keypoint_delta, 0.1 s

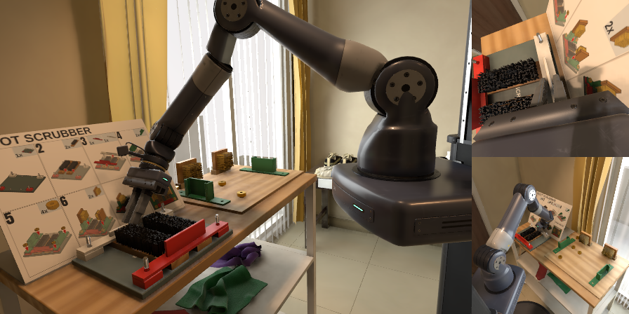R -258 262 634, -34 79 -51, -83 0 55, 14. Base. Camera 314, -1 20 98, 100 6 0

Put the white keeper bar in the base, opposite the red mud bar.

R513480520504499498496499502 B500500500
